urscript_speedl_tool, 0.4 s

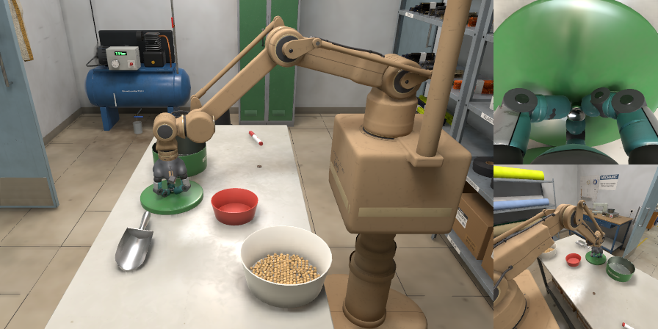R -241 636 1087, 0 100 0, -97 0 26, 16, tips 0 -18 107, 16 9 109, -16 9 109. Camera 663, 0 45 89, 100 0 0

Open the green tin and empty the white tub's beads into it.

speedl(in_tool([0.000, 0.000, 0.000, 0.00, 0.00, 0.00]), a=5)
rq_move(221)
set_thumb([0.000, -0.016, 0.010])
set_index([0.026, 0.013, 0.019])
set_middle([-0.026, 0.013, 0.019])
